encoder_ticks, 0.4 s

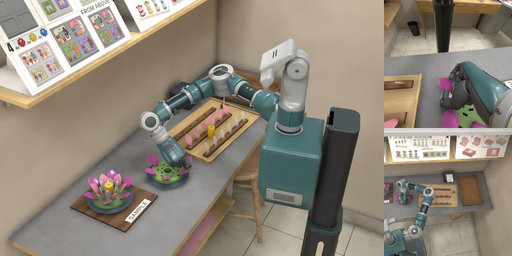R joints 90 39 -108 86 120 -98 -84, 432 -189 44, -22 -44 -87, -75 65 -14, 20, tips 17 23 107, 17 70 108, 6 45 63, -10 43 56, -22 42 51. Torso joints 648. Base. Camera -10 1113 1125, 25 -79 -56, -95 -30 0
3071,2497,820,3028,3411,933,1095,20,17,23,107,17,70,108,6,45,63,-10,43,56,-22,42,51,648,0,0,2048

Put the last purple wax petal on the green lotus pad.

3056,2458,816,2972,3441,882,1092,5,17,28,105,18,63,106,6,45,64,-10,44,55,-21,41,51,648,0,0,2048
